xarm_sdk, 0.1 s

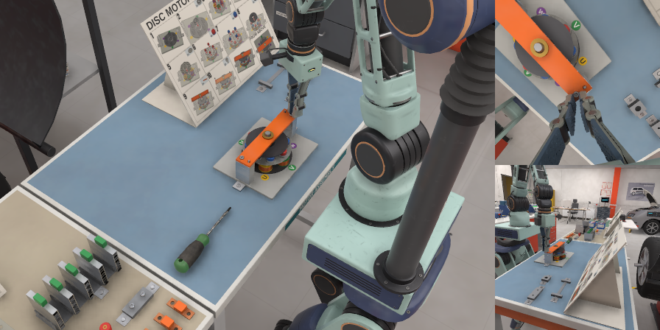R 333 -194 97, 0 0 -100, 90 -44 0, 9. Base. Camera -149 731 1039, 37 -55 -75, -82 -57 1
arm.set_servo_cartesian([332.9, -194.5, 96.9, -179.9, 0.1, 63.6])
arm.set_gripper_position(57)
base.move(0.0, 0.0, 0.0)

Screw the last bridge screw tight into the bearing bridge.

arm.set_servo_cartesian([332.1, -193.8, 96.4, -179.8, 0.1, 63.3])
arm.set_gripper_position(1)
base.move(-0.1, -0.2, 0.0)
